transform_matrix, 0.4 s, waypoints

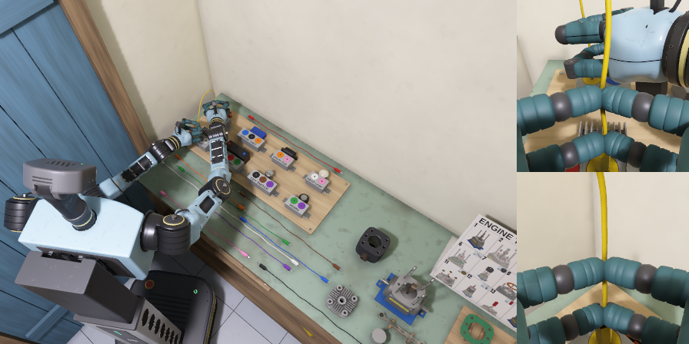R 799 -171 112, 94 26 -21, 26 -96 0, 0, tips 19 -5 110, 19 7 110, -19 6 111, -19 -5 110. L 666 -128 113, 85 -48 -21, -50 -87 0, 0, tips 19 5 110, 19 -7 110, -19 -5 110, -19 6 111. Base. Camera -314 -578 1408, 51 11 -85, 16 -99 -3
right matrix: 0.201 0.264 0.943 0.799 0.055 -0.964 0.259 -0.171 0.978 0.000 -0.209 0.112; gripper: 0.000; thumb: 0.019 -0.005 0.110; index: 0.019 0.007 0.110; middle: -0.019 0.006 0.111; ring: -0.019 -0.005 0.110
left matrix: 0.182 -0.495 0.849 0.666 -0.103 -0.869 -0.485 -0.128 0.978 0.001 -0.209 0.113; gripper: 0.000; thumb: 0.019 0.005 0.110; index: 0.019 -0.007 0.110; middle: -0.019 -0.005 0.110; ring: -0.019 0.006 0.111
base: 0.000 0.000 0.000

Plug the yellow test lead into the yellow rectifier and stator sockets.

right matrix: 0.201 0.268 0.942 0.800 0.057 -0.963 0.262 -0.170 0.978 0.001 -0.209 0.105; gripper: 0.001; thumb: 0.019 -0.001 0.107; index: 0.019 0.002 0.106; middle: -0.019 0.000 0.106; ring: -0.019 0.001 0.106
left matrix: 0.182 -0.491 0.852 0.668 -0.101 -0.871 -0.481 -0.128 0.978 0.002 -0.208 0.108; thumb: 0.019 0.001 0.107; index: 0.019 -0.001 0.106; middle: -0.019 0.001 0.106; ring: -0.019 0.000 0.106
base: 0.000 0.000 0.001
